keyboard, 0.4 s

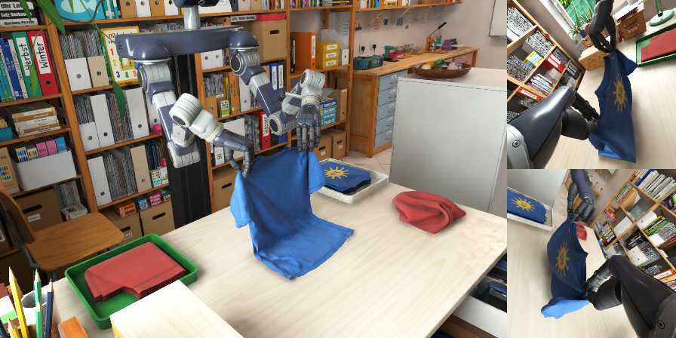R -48 426 1019, 14 99 1, 98 -14 11, 0, tips 16 35 124, 22 48 125, 6 46 125, -12 47 122, -28 49 109. L 138 424 1183, -4 99 -13, 24 14 96, 0, tips 16 -37 124, 22 -51 126, 5 -49 125, -12 -47 122, -27 -48 109. Base. Camera 717, -2 38 92, 100 5 0

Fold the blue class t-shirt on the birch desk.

R> a27 f8 s11 L> a27 f7 s12
